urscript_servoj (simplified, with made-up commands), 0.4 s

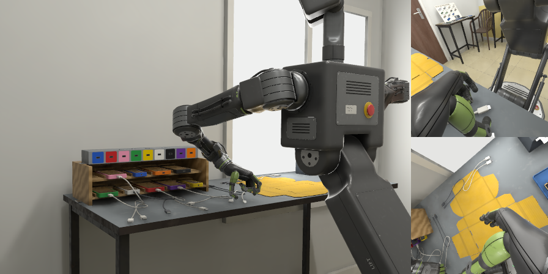R joints 122 78 -122 77 -50 75 -121, 471 -418 270, -4 91 -42, 55 -33 -77, 96, tips 15 -12 123, 21 106 124, 4 106 125, -13 107 122, -28 104 102. L joints 74 22 -104 75 -49 79 105, 339 57 24, -43 17 -88, 56 82 -11, 35, tips 16 -11 117, 16 -78 111, 6 -43 74, -10 -41 66, -22 -39 59. Torso joints 425. Base. Camera -733 999 303, 81 -58 -5, -58 -82 1
right: servoj([2.1340, 1.3671, -2.1234, 1.3421, -0.8745, 1.3149, -2.1082])
right: rq_move(0)
right: set_thumb([0.015, -0.012, 0.123])
right: set_index([0.021, 0.106, 0.124])
right: set_middle([0.004, 0.106, 0.125])
right: set_ring([-0.013, 0.107, 0.122])
right: set_little([-0.028, 0.104, 0.102])
left: servoj([1.2898, 0.3806, -1.8121, 1.3155, -0.8575, 1.3849, 1.8397])
left: rq_move(163)
left: set_thumb([0.016, -0.011, 0.117])
left: set_index([0.016, -0.078, 0.111])
left: set_middle([0.006, -0.043, 0.074])
left: set_ring([-0.010, -0.041, 0.066])
left: set_little([-0.022, -0.039, 0.059])
set_torso([0.425])
set_base([0.000, 0.000, 0.0000])

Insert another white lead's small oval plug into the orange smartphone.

left: servoj([1.3294, 0.3386, -1.8461, 1.3097, -0.9108, 1.3632, 1.9151])
left: rq_move(209)
left: set_thumb([0.017, -0.024, 0.107])
left: set_index([0.017, -0.069, 0.108])
left: set_middle([0.006, -0.043, 0.075])
left: set_little([-0.021, -0.039, 0.059])
set_base([0.000, 0.000, -0.0004])
